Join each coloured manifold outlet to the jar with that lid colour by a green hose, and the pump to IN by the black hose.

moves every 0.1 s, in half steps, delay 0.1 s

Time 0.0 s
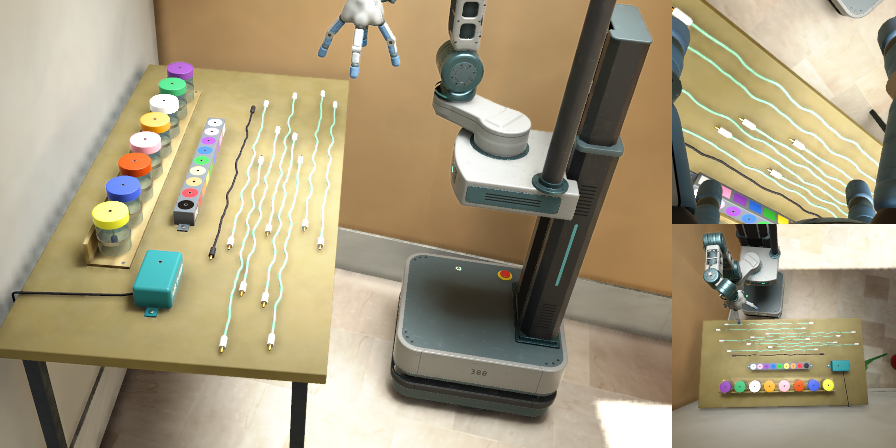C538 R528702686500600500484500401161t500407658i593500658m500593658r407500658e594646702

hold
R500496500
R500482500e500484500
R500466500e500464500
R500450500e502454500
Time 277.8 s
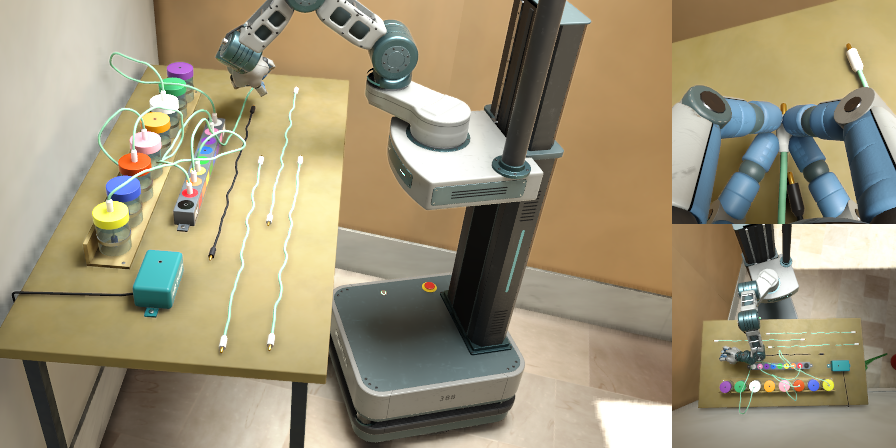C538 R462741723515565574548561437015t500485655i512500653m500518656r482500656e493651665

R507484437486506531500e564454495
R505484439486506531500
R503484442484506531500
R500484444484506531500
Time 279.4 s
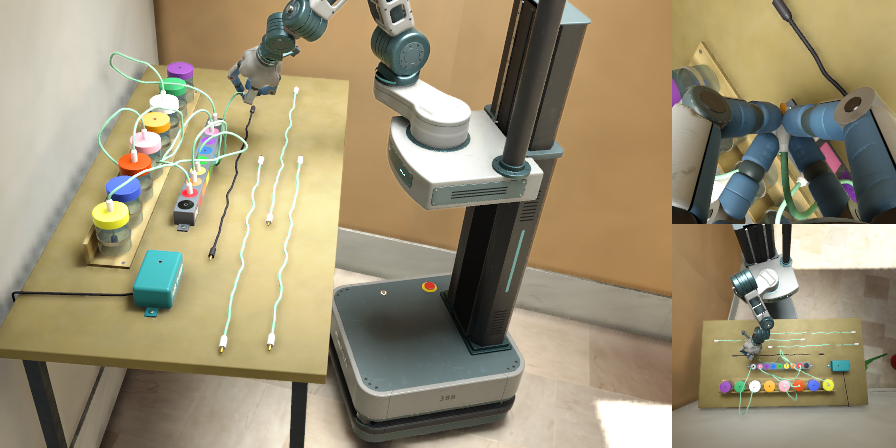C538 R459729683467582546488545412015t500485655i512500653m500518656r482500656e530628664

hold
hold
hold
R494492480491504511500
R489484461484508521500
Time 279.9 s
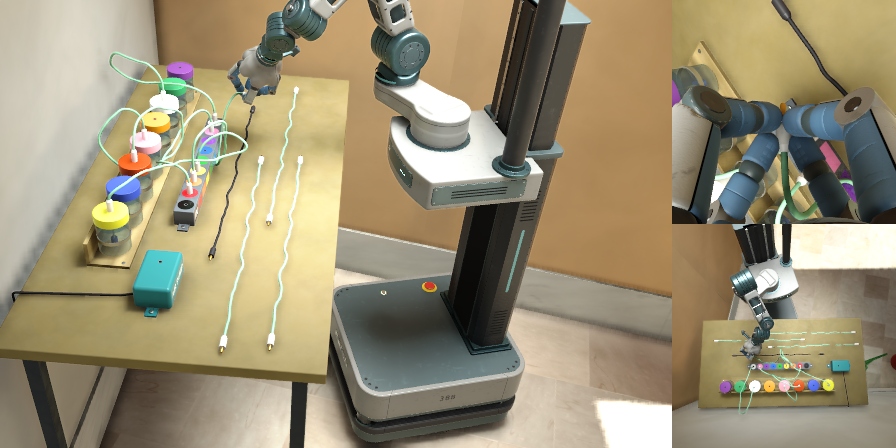C538 R459729683467583546487544411015t500485655i512500653m500518656r482500656e530628664

R484478453478510524500
R480478453478512524500
R474478456476512522500
R472476454476512522500
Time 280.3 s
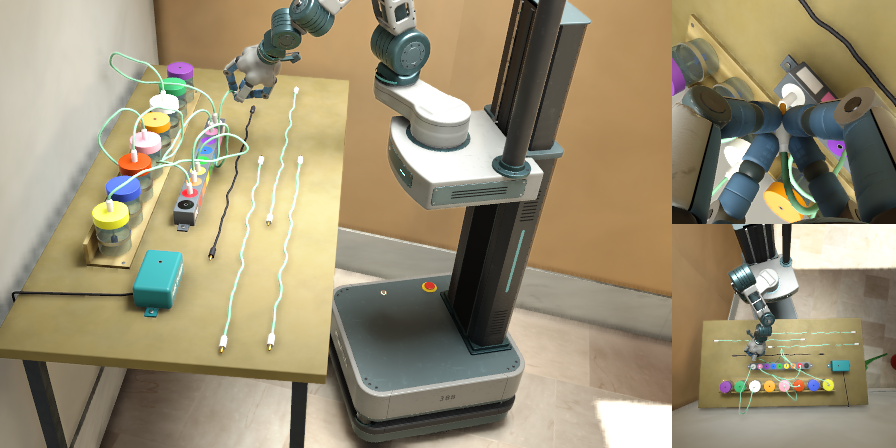C538 R455724673456582536474527407015t500485655i512500653m500518656r482500656e534626665

R468476456474512520500
R464476457474514520500
R459474459473514518500
R453474462473514516500
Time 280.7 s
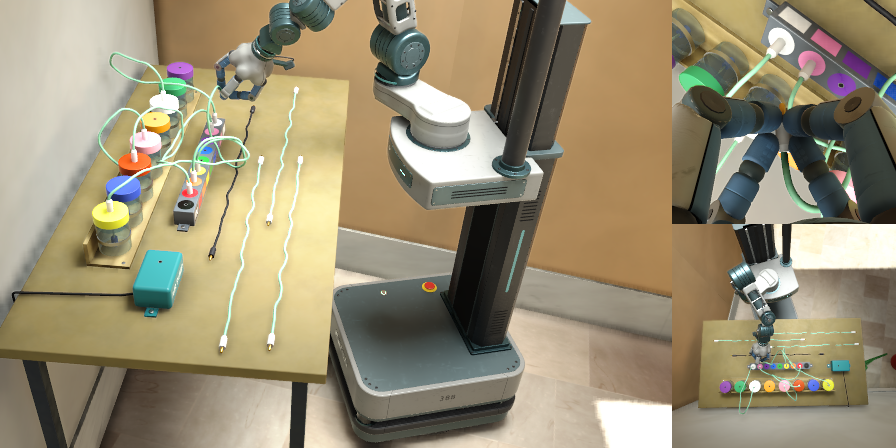C538 R447719664446580526462505408015t500485655i512500653m500518656r482500656e536625666

R447474466471514516500
R441476469471514514500
R434476473471514512500
R426478476471514510500m500493497
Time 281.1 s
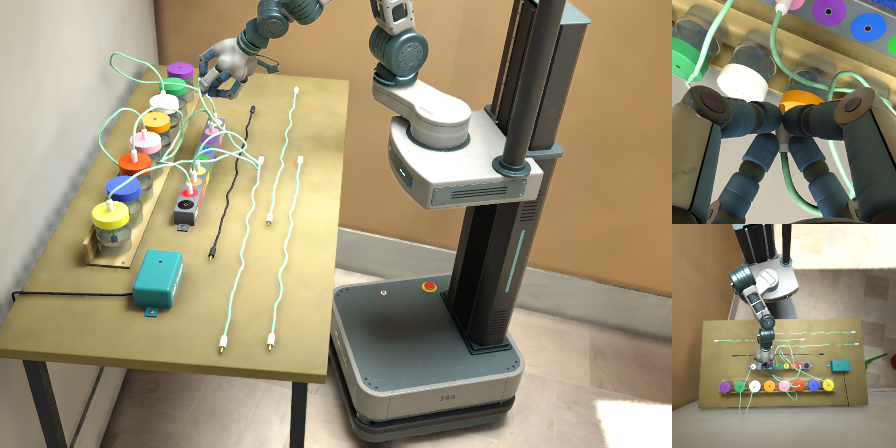C538 R436714657440579516453482413015t500485655i512500653m500518656r482500656e533626665

R422482480473514508500
R421488486474514506500
R419500490476514506500e446528498
R424516498478512504500
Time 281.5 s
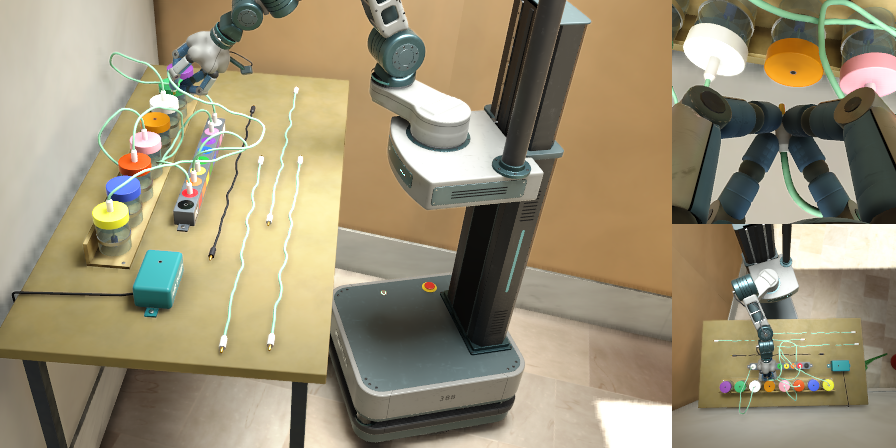C538 R419711653437578508446464424014t500485655i512500653m500518656r482500656e524629663

R446538502482508503500
R468554501488506503500
R486552499494504500500
R496540500
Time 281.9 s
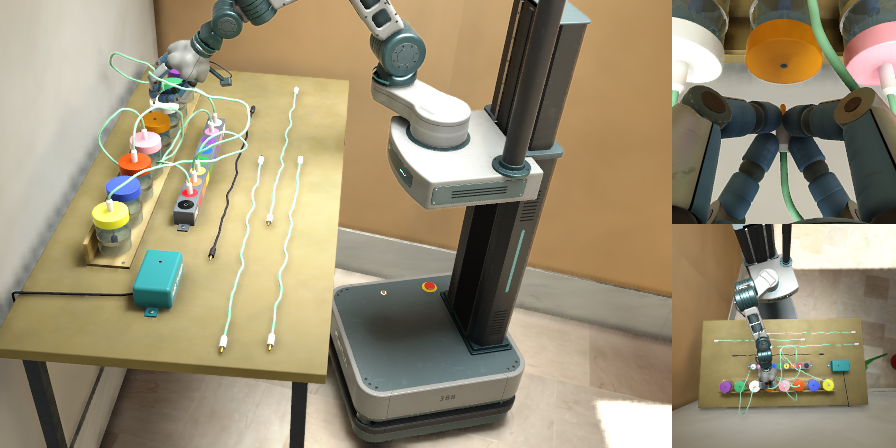C538 R409719653437577503442455432014t500485655i512500653m500518656r481500656e514635663

R500520502
R502508500
hold
hold
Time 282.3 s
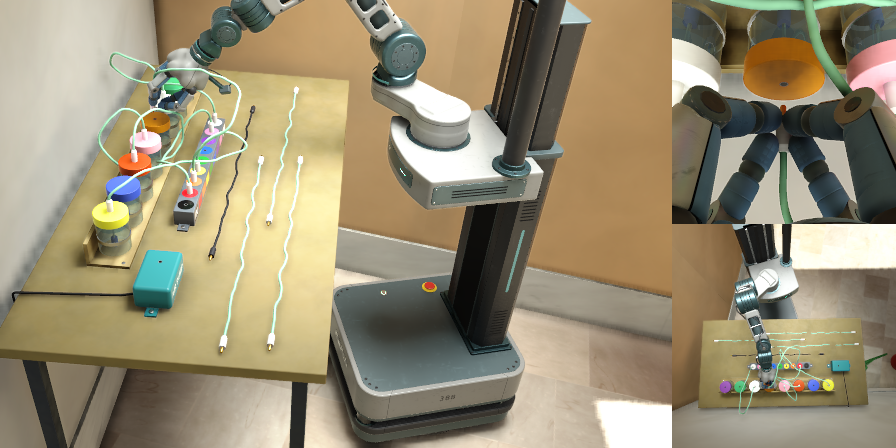C538 R409723653437577503442455432014t500485655i512500653m500518656r481500656e511637663

hold
hold
hold
hold
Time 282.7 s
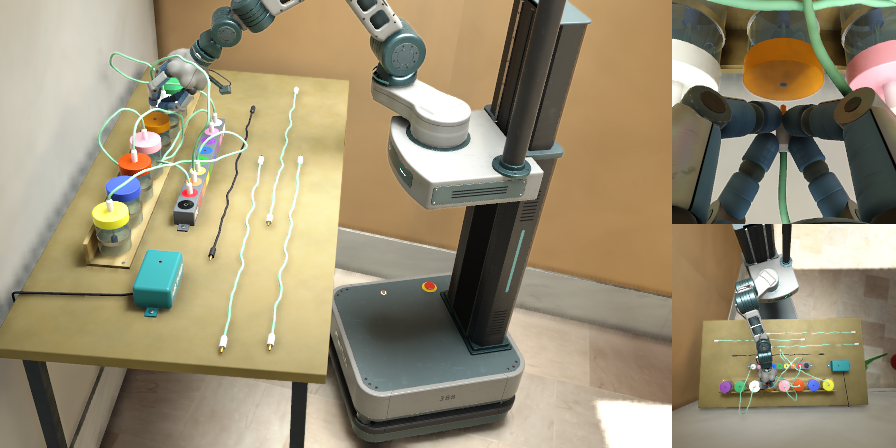C538 R409723653437577503442455432014t500485655i512500653m500518656r481500656e511637663

hold
hold
hold
hold
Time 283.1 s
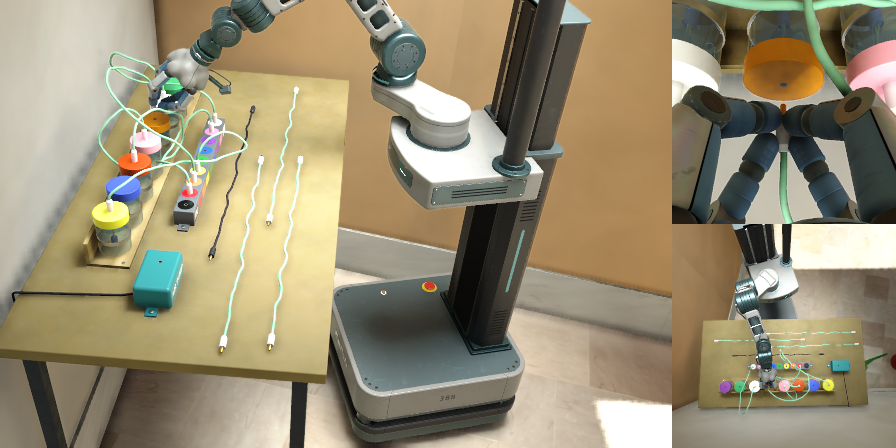C538 R409723653437577503442455432014t500485655i512500653m500518656r482500656e511637663

hold
hold
hold
hold
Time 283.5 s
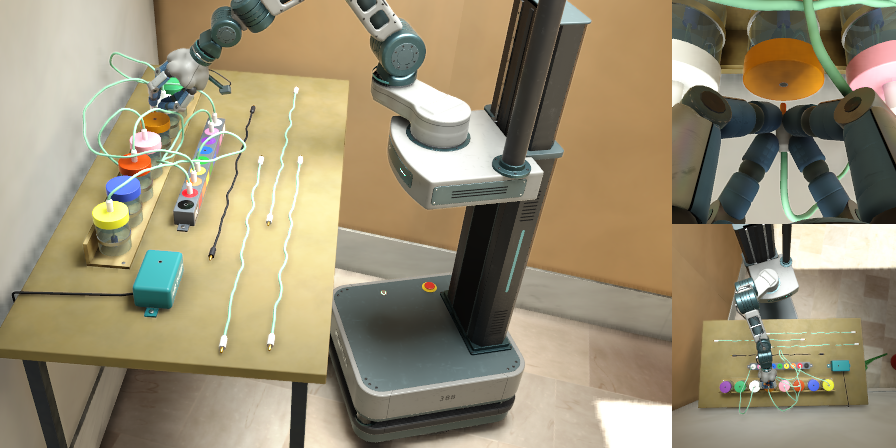C538 R409723653437577503442455432014t500485655i512500653m500518656r482500656e511637663

hold
hold
hold
hold
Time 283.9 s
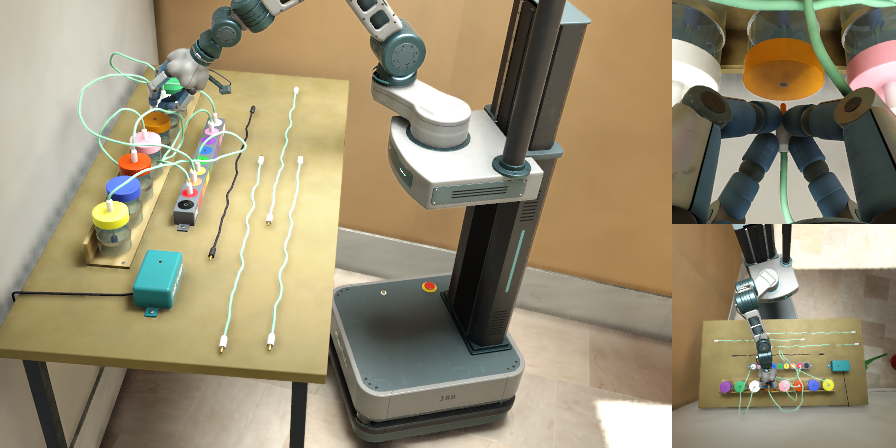C538 R409723653437577503442455432014t500485655i512500653m500518656r482500656e511637663

hold
hold
hold
hold
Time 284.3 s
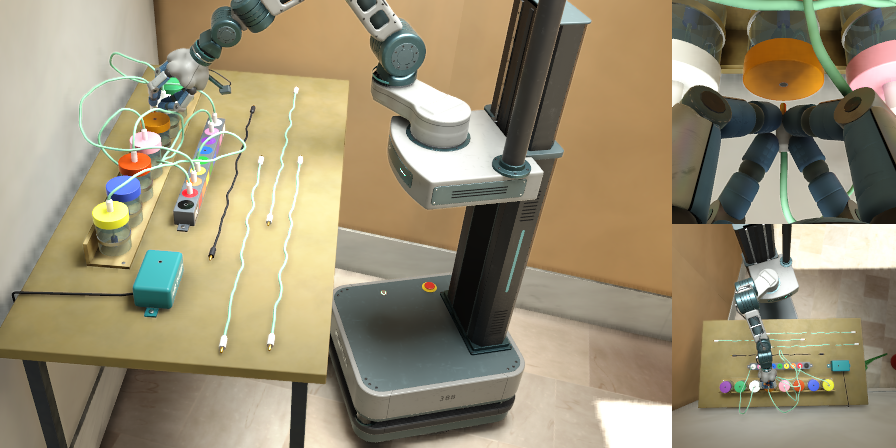C538 R409723653437577503442455432014t500485655i512500653m500518656r482500656e511637663

hold
hold
hold
hold
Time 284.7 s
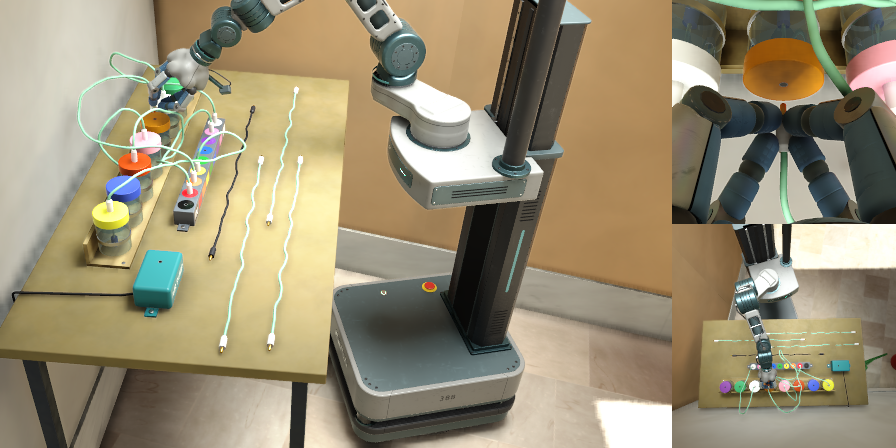C538 R409723653437577503442455432014t500485655i512500653m500518656r482500656e511637663

hold
hold
hold
hold
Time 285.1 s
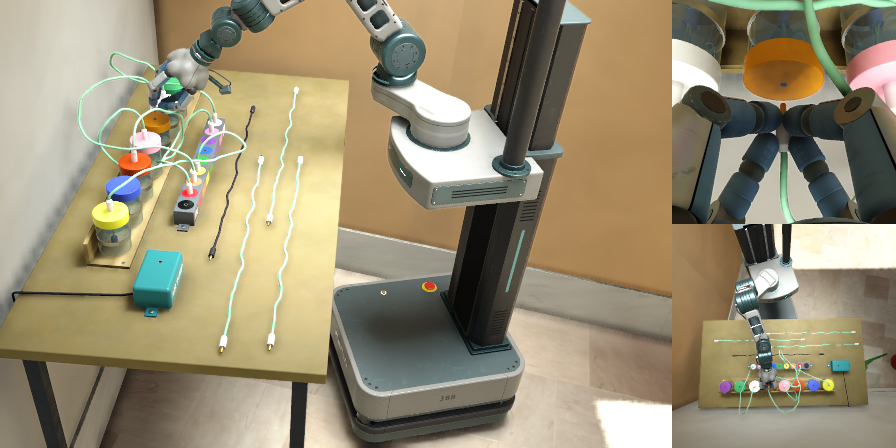C538 R409723653437577503442455432014t500485655i512500653m500518656r482500656e511637663

hold
R500510500498500506500
R500520500497500508500
R500522500496500506500
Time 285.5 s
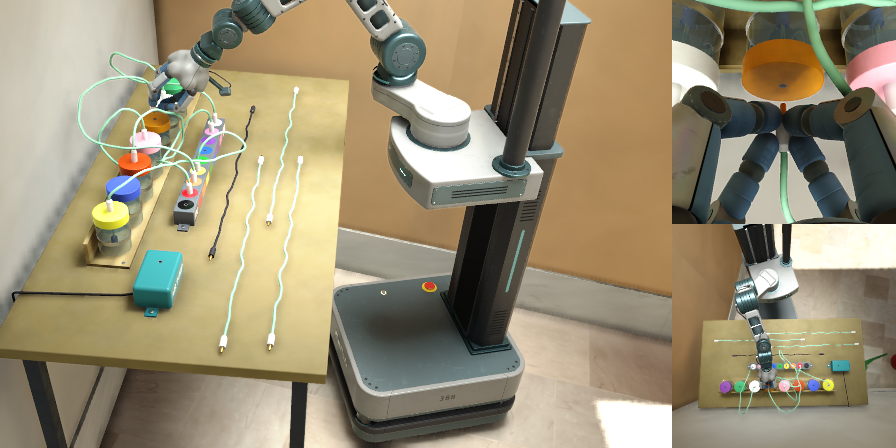C538 R409724653435576503443453432014t500485655i512500653m500518656r482500656e511637663

R500516500
R502514500
R500512500
R500510500
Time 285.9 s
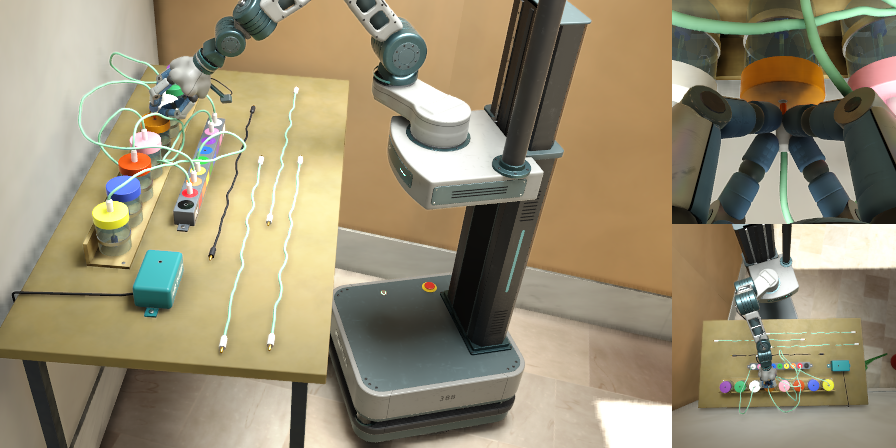C538 R409728653434575502444452433014t500485655i512500653m500518656r482500656e510638663

R500508500
R502506500
R500506500
hold
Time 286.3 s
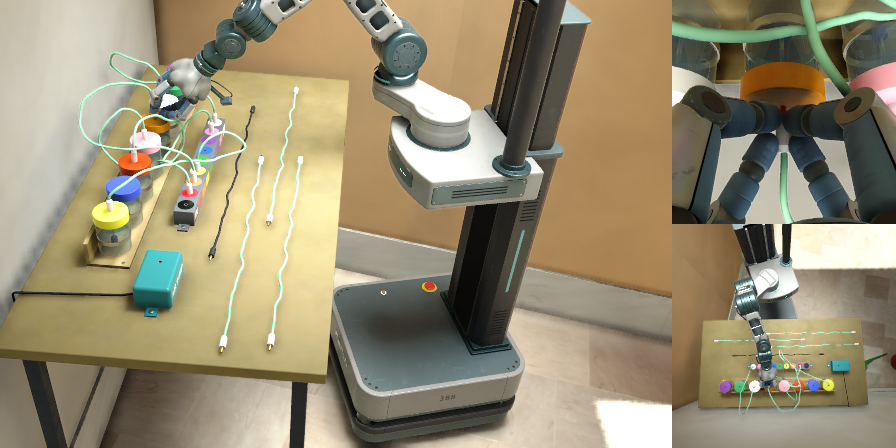C538 R409729653433574502444451433014t500485655i512500653m500518656r482500656e510638663

hold
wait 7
R500508500t500502500i497500499m500491496r510500496
R500512500t500506497i492500496m500485492r516500492
R500516500t500507497i490500495m500483491r518500491
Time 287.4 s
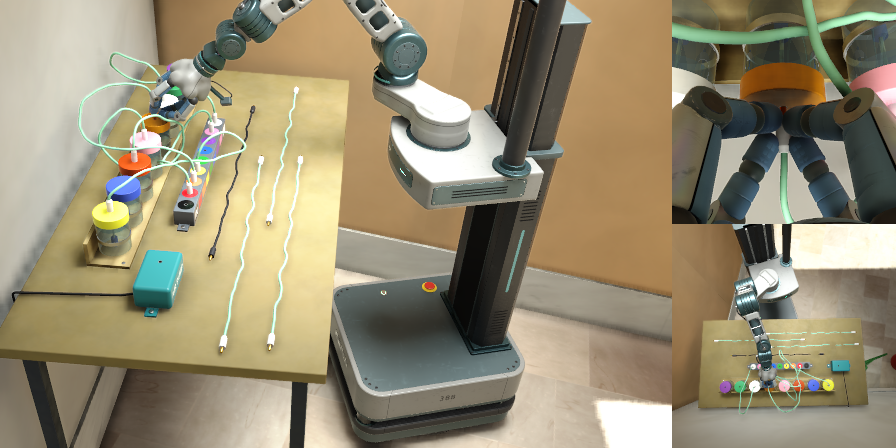C538 R409729653433574502444451433013t500486654i511500653m500518656r482500656e509639663

R500520500
R500516500m500483492
Rr518500491
hold
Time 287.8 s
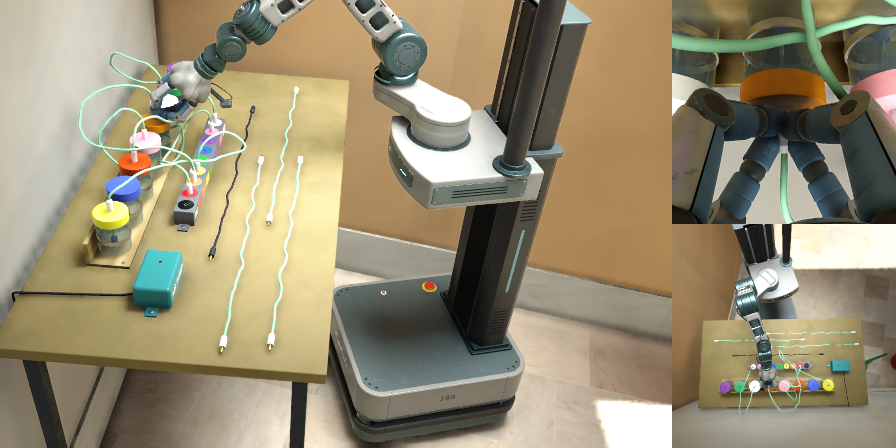C538 R408730653433574502444451433010t500488653i508500652m500517656r483500656e509639663

hold
Rm500483491
hold
R500510500t500503498i495500497m500485492r516500492
R498504500t500498501i502500501m500493496r508500496
R496498498501500492500t500490503i512500504m500503500r497500500
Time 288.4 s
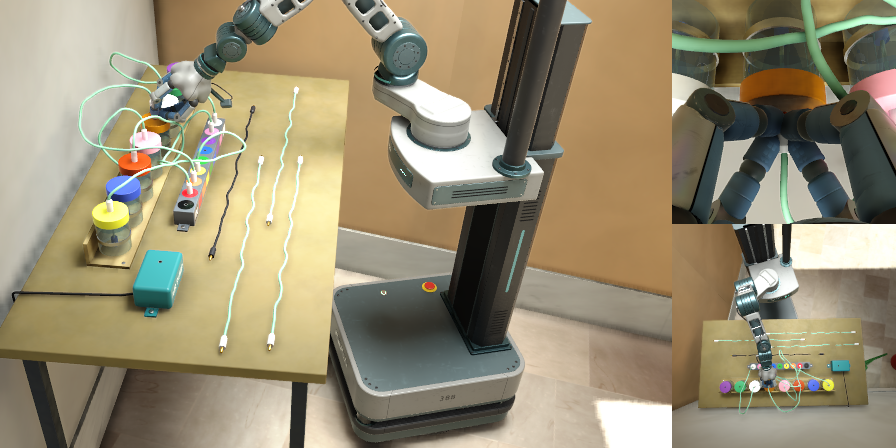C538 R409730653433574502444451433010t500488654i508500652m500517656r483500656e509639663

R492492499501500482500t500488504i516500506m500507502r493500502
R488488499502500476500m500507502r493500502
R488486501502500472500m500506501r494500501
R492490501500500476500r498500500
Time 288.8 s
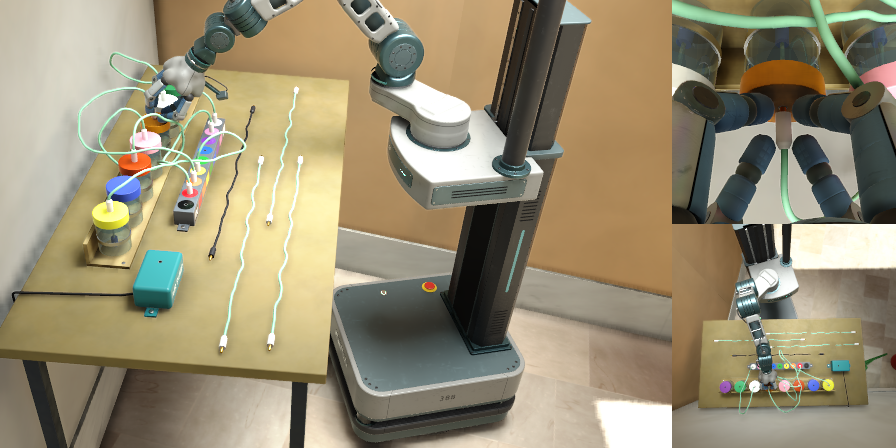C538 R407729653443582502438459433029t500476657i523500657m500524657r476500658e507639662

Ri501500500m500501500
R498498500m500499500r501500500
hold
hold
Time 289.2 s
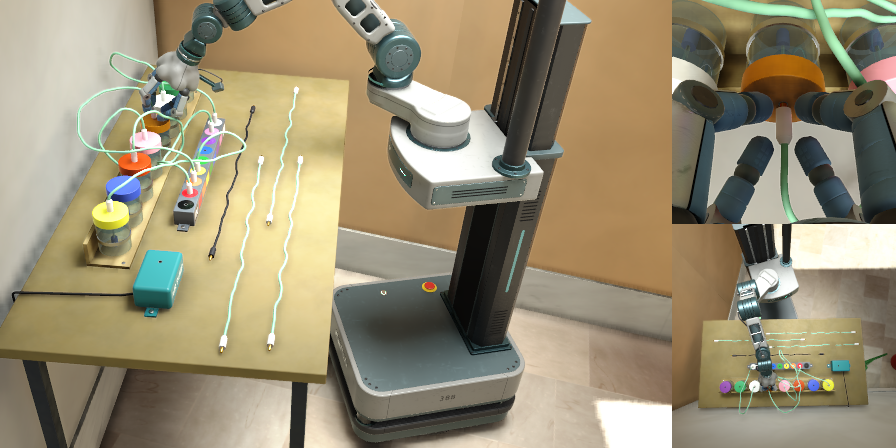C538 R407728653450586502435464433031t500476658i524500657m500525657r475500658e503640662

hold
R500504502502498500500t500511500i489500500m500490500r511500500
R500508502t500512500i488500500m500488500r512500500
R500508500t500504498i495500498m500495498r505500498
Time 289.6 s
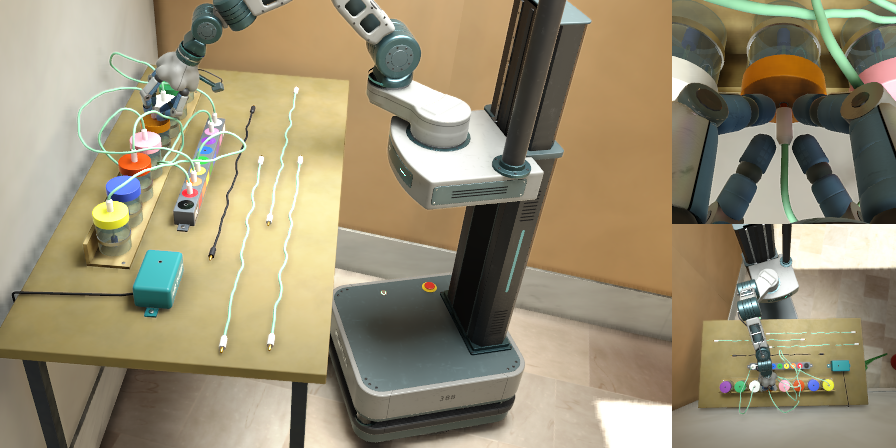C538 R406728653450586502436465432020t500481658i519500658m500520658r480500658e503640662

R502510500t500512493i481500490m500480490r521500489
R504514500t500521488i470500480m500465479r535500478
R506516502t500526483i463500471m500457468r543500467
R506520502t500523484m500457466r543500466
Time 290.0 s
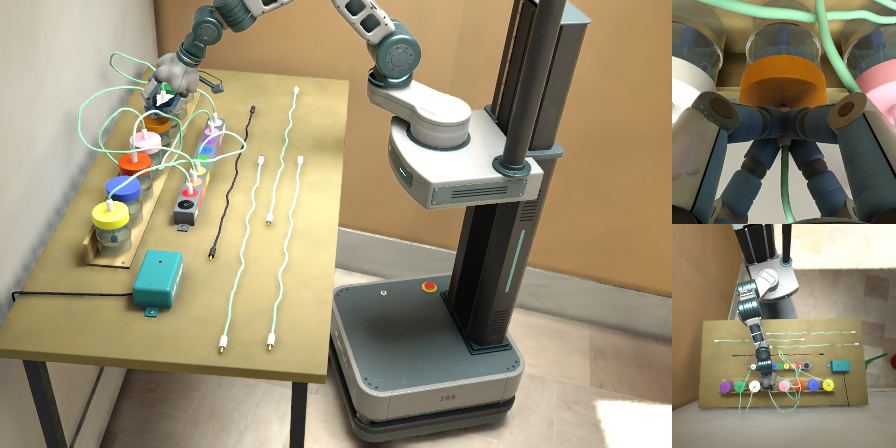C538 R406728653449586502436464432007t500491654i508500654m500517657r484500657e503641662

R504526504m500457467r543500467
R504532504
R506536504
R504536502
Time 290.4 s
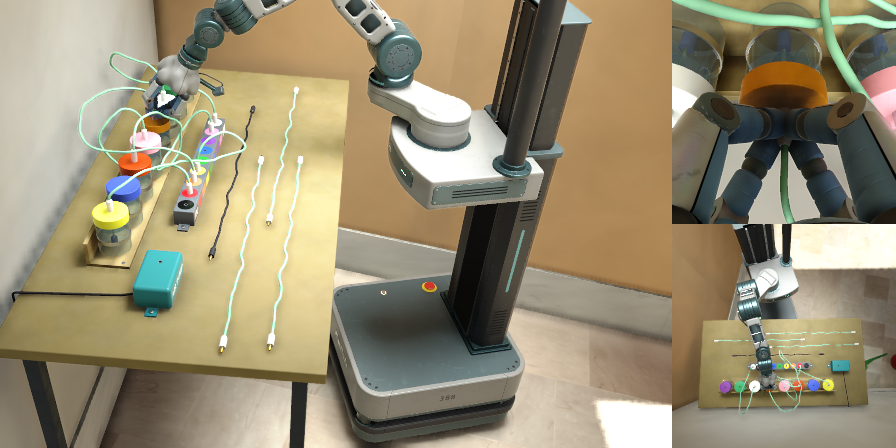C538 R406730653448585502437463432006t500491654i508500653m500517657r484500657e503641662

R504542502
hold
hold
R504538502
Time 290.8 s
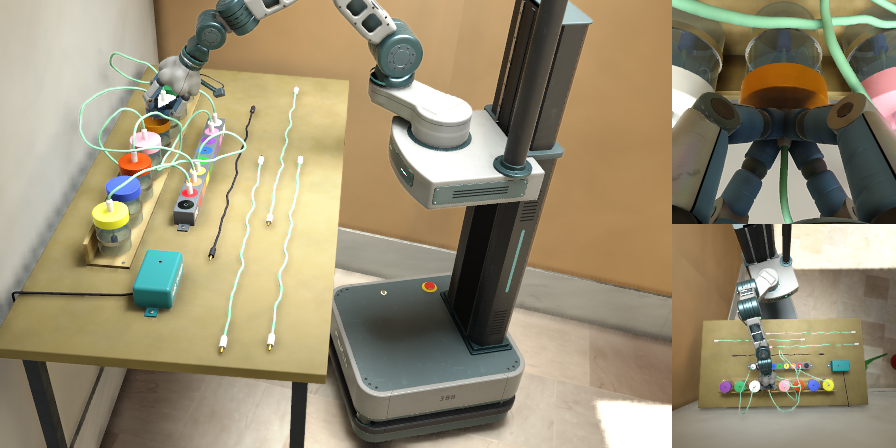C538 R406730653446584502437462432006t500491654i508500653m500517657r484500657e503641662

R504520502501500490500
R502502502
R502494500
R504492500
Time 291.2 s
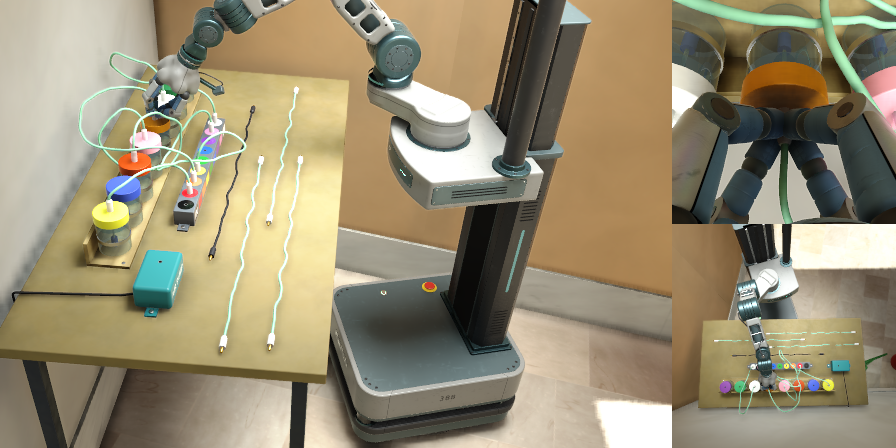C538 R407729653449586502436464432006t500491654i508500653m500516657r484500657e503641662

R504496500
R502502500r542500466
hold
hold
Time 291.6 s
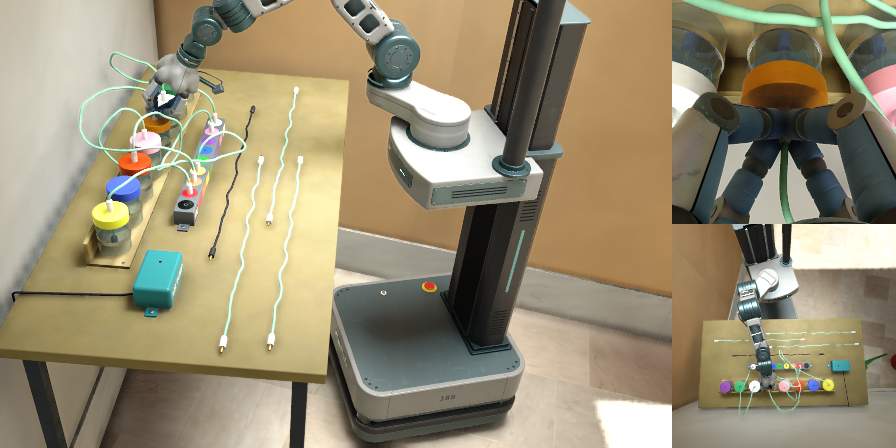C538 R407729653450586502436465432006t500491654i508500653m500516657r485500657e503641661

R500500500t500522485i467500473m500458467r542500467
R500498500t500514491i477500483m500468477r532500477
R510486499t500497499i498500497m500489492r510500492
R524468500502500500500t500486503i514500503m500506499r493500499
R550442498508494501500t500486504i516500504m500509501r490500501
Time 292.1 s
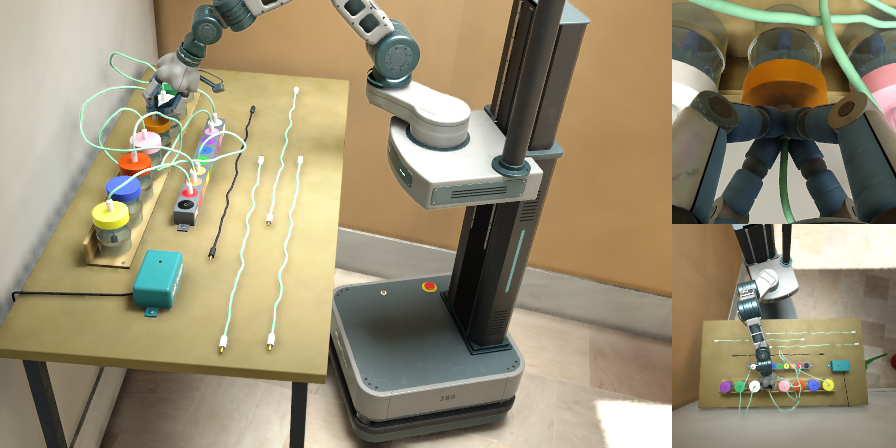C538 R407728653450587503436465432008t500488654i510500653m500516656r486500656e503640662

R570422496518486503500m500510501r488500502
R590426497530476502500m500506501r494500501
R602440496540468499500m500502500r498500500
R610460495548464494500t500499500r501500500
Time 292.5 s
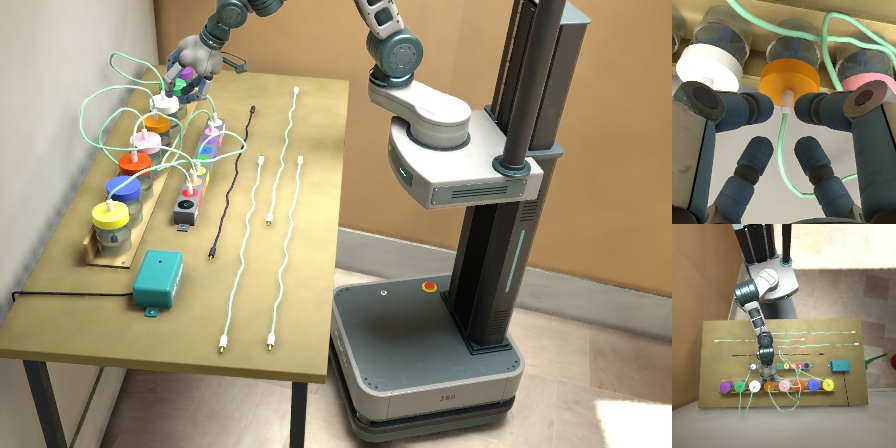C538 R423714652448585510445476420030t500476658i524500657m500525657r475500657e518631662

R610478495551464490500m500499500
R604496492553466484500
R597506488552468478500
R591512485550468474500
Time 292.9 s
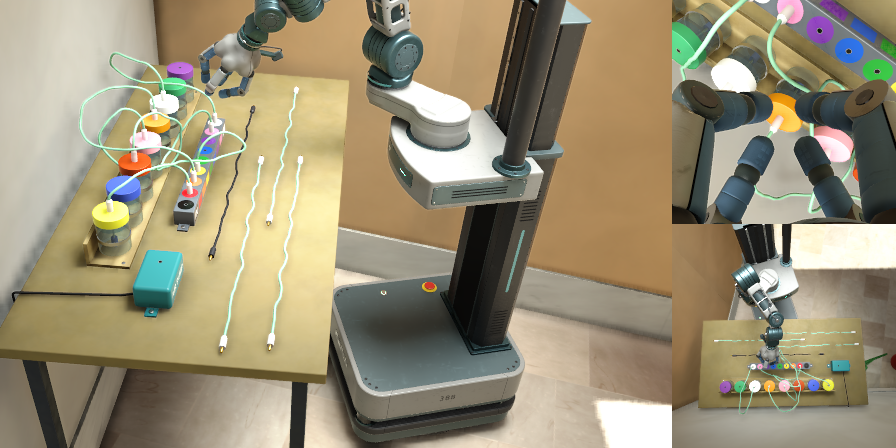C538 R445710651450583526467510406031t500475658i525500657m500525657r475500657e533625661

R585518483550470470500
R581522482547472466500
R578526478545474462500e481512443
R574530476543474458500e479516435
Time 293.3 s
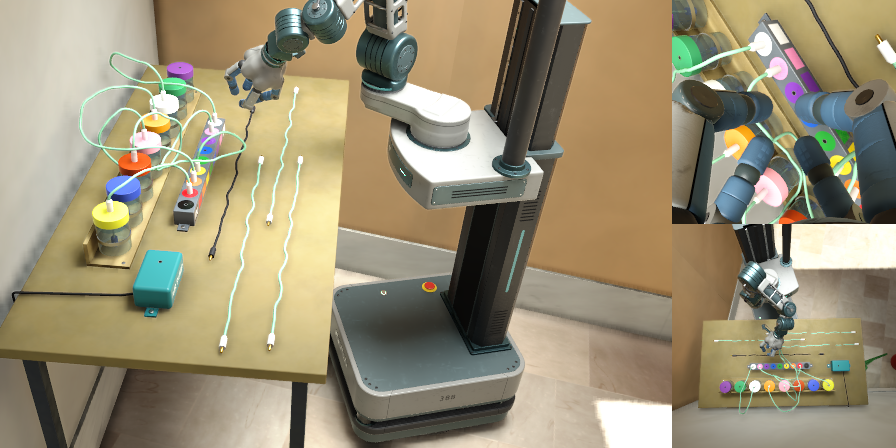C538 R463713648460581544494545411030t500475658i525500657m500525657r476500657e534624654

R572534474543476455500e474518424
R570538468540478453500
R568542467538480451500
R563548465534484447500
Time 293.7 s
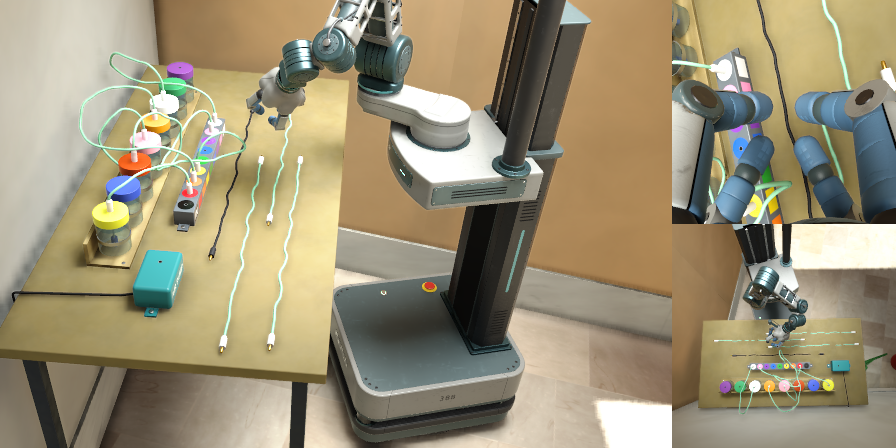C538 R478720643476576561526565429030t500475658i525500657m500525657r476500657e529628640

R559558463532486445500
R554574468530488445500
R546582478526490450500
R530576496517492461500
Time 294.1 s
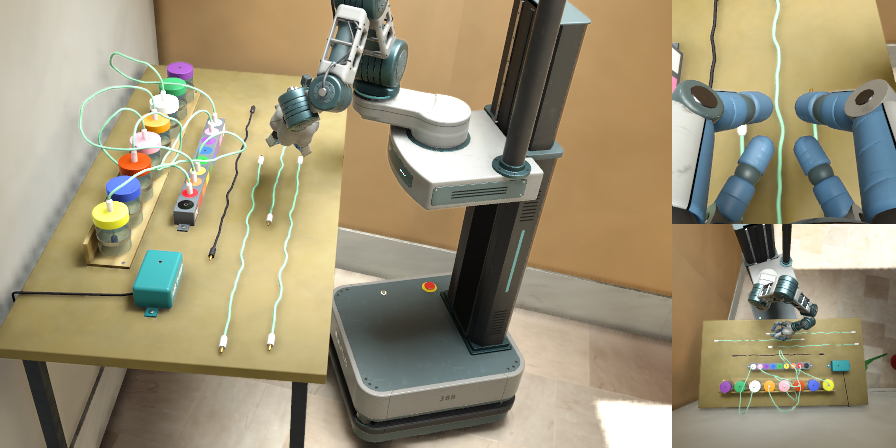C538 R490733637497565576557564448030t500475658i525500657m500525657r476500657e522636618

R515560509508496475500
R505534510503498488500
hold
hold
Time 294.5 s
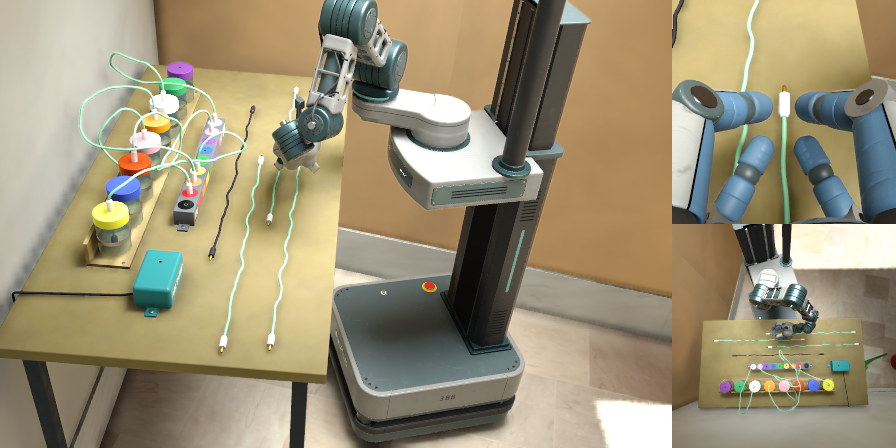C538 R494744637504559580569557454030t500475658i525500657m500525657r476500657e516646607

hold
hold
R500500500
R500502504
R500512522e499508516
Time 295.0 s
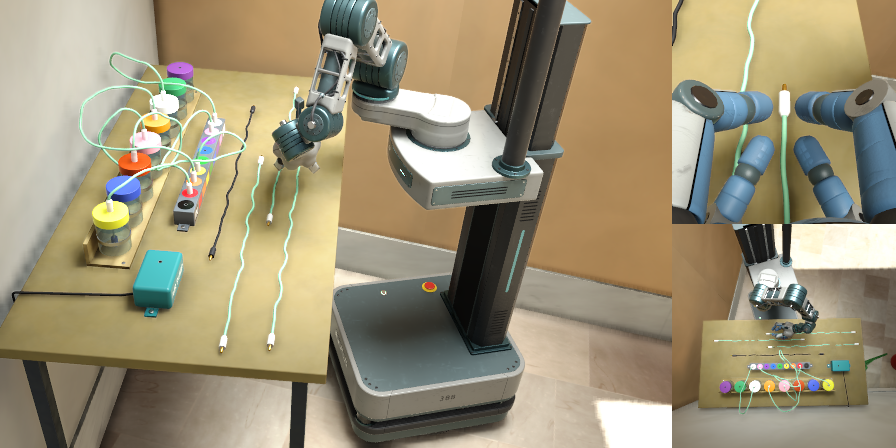C538 R494744637504560580568557454030t500475658i525500657m500525657r476500657e516646608

R501524542
R502536556
R502540556498502500500
R503540542
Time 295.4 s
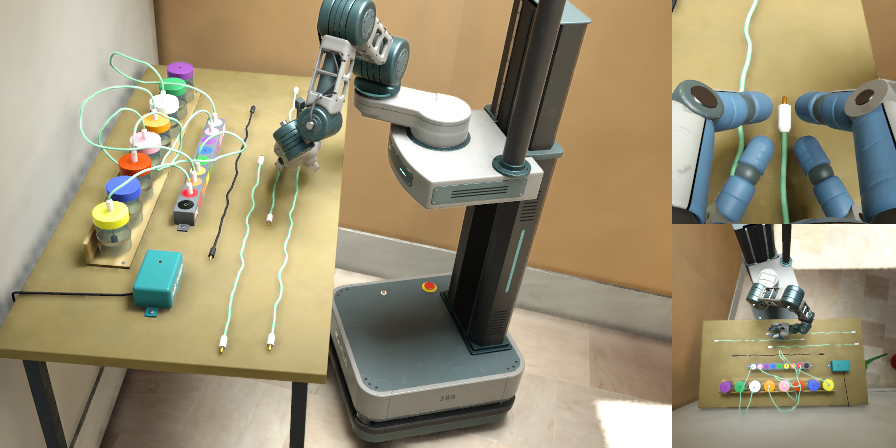C538 R494748645504560580568557454030t500475658i525500657m500525657r476500657e515648611

R502534524
R501524508
R500516502
hold
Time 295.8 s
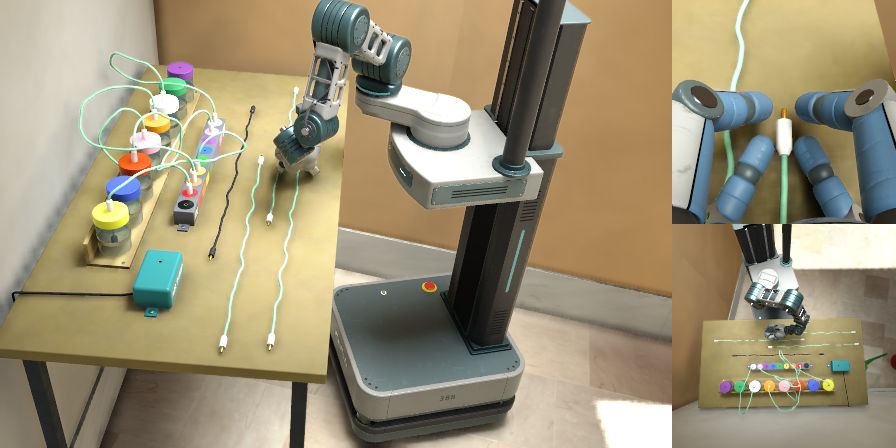C538 R494755651505560580568557453030t500475658i525500657m500524657r476500657e512652612

Rm500502501r498500501
Rm500504502r496500502
hold
Rm500505502r495500502
R498506500t500511500i489500500m500493502r507500502
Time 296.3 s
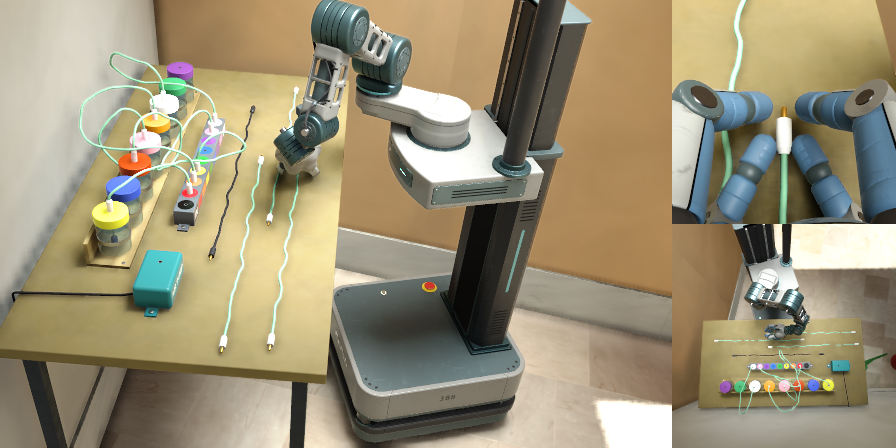C538 R494756651505560580568557453028t500475658i525500657m500522656r478500656e512652612

R500508500t500504499i496500499m500499500r502500500
R500510502t500504497i493500496m500495497r506500497
Rt500501497i495500496m500495496r505500496
R500504500t500502498
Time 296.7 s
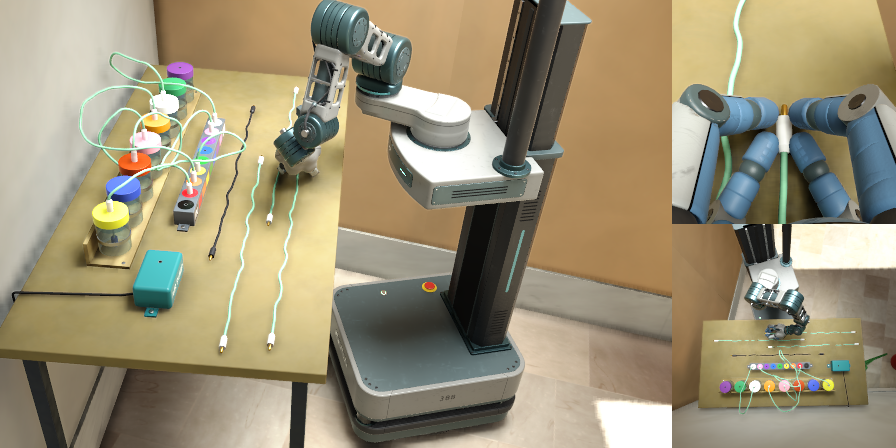C538 R494756651505560580568557453018t500481656i517500655m500518655r482500656e512652612

R500498500
R500488500
R500474500
R496456500
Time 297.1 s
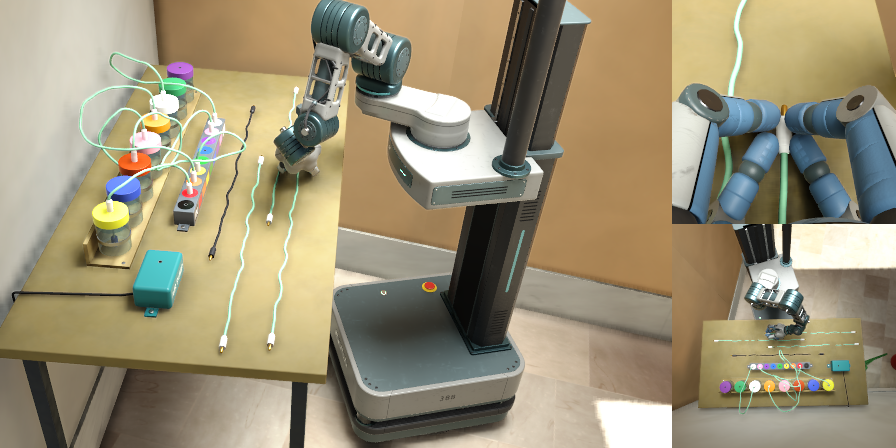C538 R494755651505560579568556453017t500483655i514500654m500519656r482500656e512651612

R488438501
R486442503
R492468503
hold
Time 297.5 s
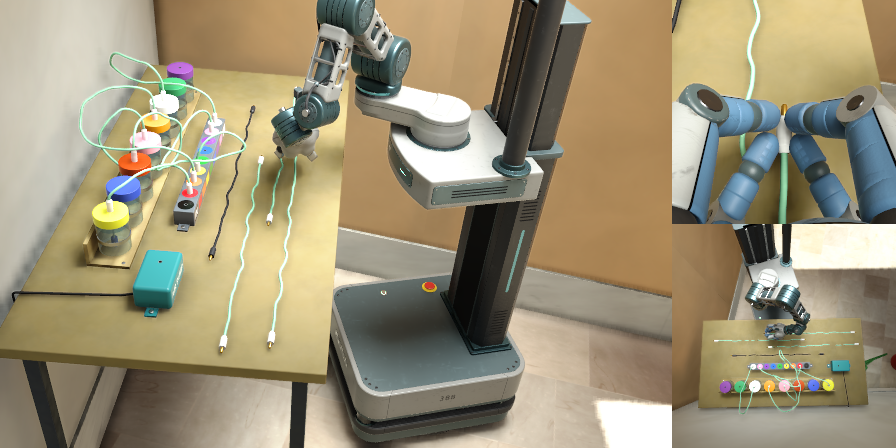C538 R493744651505561579568556453017t500483655i514500654m500519656r482500656e515644616

hold
hold
hold
hold
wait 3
